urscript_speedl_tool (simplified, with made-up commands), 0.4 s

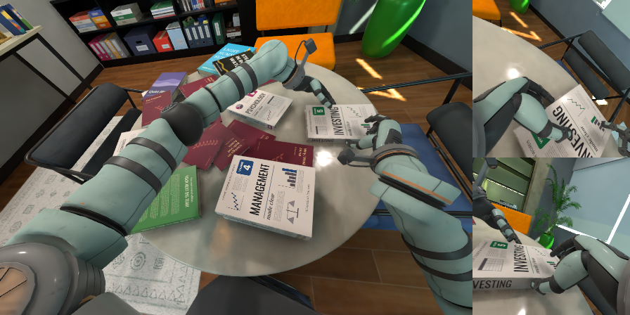R 247 351 268, -10 76 65, 65 -44 62, 34, tips 17 10 104, 13 76 106, 5 37 63. L 214 350 380, 56 39 -73, -51 -53 -68, 36, tips 13 -3 104, 14 -67 106, 5 -37 63. Base. Head 24 36. Camera 1133, -13 83 54, 99 16 0

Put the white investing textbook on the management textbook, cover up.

right: speedl(in_tool([0.040, 0.031, -0.073, 0.00, 0.00, 0.00]), a=5)
right: rq_move(128)
right: set_thumb([-0.011, -0.017, 0.000])
right: set_index([0.000, 0.000, 0.000])
right: set_middle([0.000, 0.000, 0.000])
left: speedl(in_tool([0.066, 0.040, -0.042, 0.00, 0.00, 0.00]), a=5)
left: rq_move(126)
left: set_thumb([0.000, 0.000, 0.000])
left: set_index([-0.004, -0.023, -0.001])
left: set_middle([0.000, 0.000, 0.000])
set_base([0.000, 0.000, 0.000])
set_head([0.00, 0.00])
